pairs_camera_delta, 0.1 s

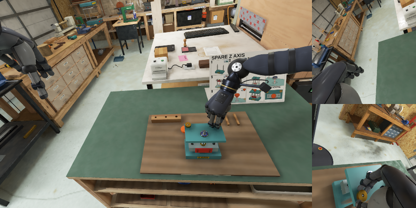R 256 78 597, 15 74 65, -76 51 -40, 17, tips 15 31 124, 24 62 126, 7 64 125, -10 40 60, -21 40 55. L -265 -54 348, 13 75 64, 44 54 -72, 96, tips 15 12 123, 21 -106 124, 4 -106 125, -13 -107 122, -28 -104 102. Base. Camera 646, -13 -75 -64

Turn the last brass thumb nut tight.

R: position x=+0 y=+0 z=+0 rotation rx=+3.5 ry=+18.0 rz=+16.2 grip=-15 thumb thumb_x=+2 thumb_y=+9 thumb_z=-2 index index_x=-1 index_y=-7 index_z=-2 middle middle_x=+0 middle_y=-5 middle_z=-2 ring ring_x=+0 ring_y=+1 ring_z=-3 little little_x=+0 little_y=+0 little_z=-1 | L: position x=+0 y=+0 z=+1 | base forward=+0 left=+0 turn_left=+0.0
